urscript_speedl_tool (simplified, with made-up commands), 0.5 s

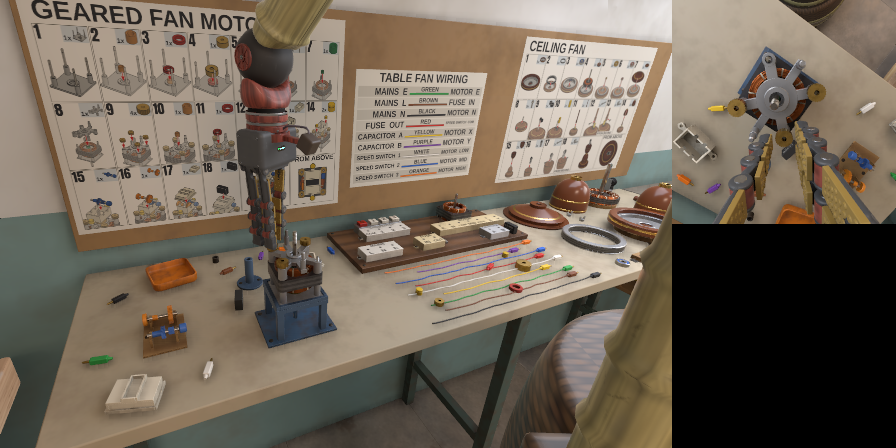R -102 279 584, 0 100 -1, -49 0 -87, 25. Camera 459, 2 41 91, 100 -4 0

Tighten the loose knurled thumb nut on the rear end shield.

speedl(in_tool([0.001, 0.001, 0.004, 0.00, -0.01, -2.10]), a=5)
rq_move(207)
